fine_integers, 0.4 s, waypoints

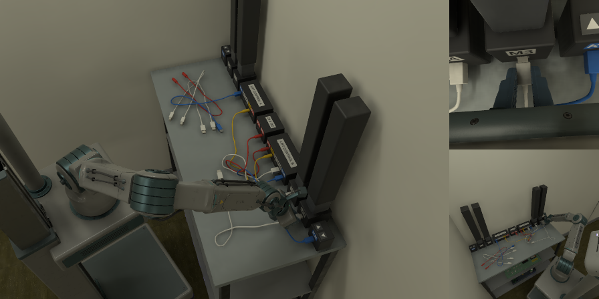R 549 -420 38, 52 -16 -84, -32 -95 -2, 17. Base. Camera -1 -788 1168, 37 50 -78, 81 -59 0
54910,-42010,3849,29014,-4865,8565,1672,0,0,0

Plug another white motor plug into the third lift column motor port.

56748,-42569,3853,28960,-4845,8694,49,2,0,0
